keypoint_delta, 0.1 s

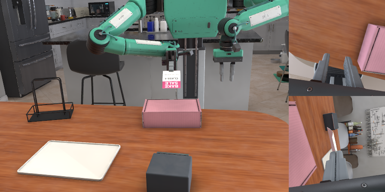R 105 322 1232, -10 26 -96, -3 -97 -25, 0. L 327 342 1145, 0 100 0, -99 0 11, 28. Base. Camera 542, -2 33 94, 100 5 0

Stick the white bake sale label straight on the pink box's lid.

R501500501501505500500496498 L500500500 B500500500
